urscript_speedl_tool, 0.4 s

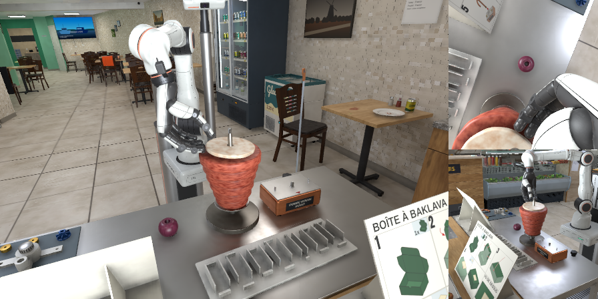R -70 285 717, 78 62 8, -62 79 -7, 28, tips 21 42 177, 30 91 178, 6 91 178, -18 92 173, -39 95 155. Camera 571, -2 40 91, 100 4 0

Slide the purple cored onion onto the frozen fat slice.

speedl(in_tool([0.000, 0.050, -0.063, 0.00, 0.00, 0.00]), a=5)
rq_move(205)
set_thumb([0.000, 0.000, 0.000])
set_index([0.000, 0.000, 0.000])
set_middle([0.000, 0.000, 0.000])
set_ring([0.000, 0.000, 0.000])
set_little([0.000, 0.000, 0.000])
